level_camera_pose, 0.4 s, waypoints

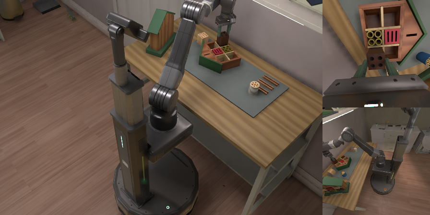R 373 1242 1686, 0 100 0, -93 0 -37, 50. Base. Camera 1387, 0 75 66, 100 0 0
R593811671500600500407500463050 B500500500

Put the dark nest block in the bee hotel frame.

R593812671499600500407500463043
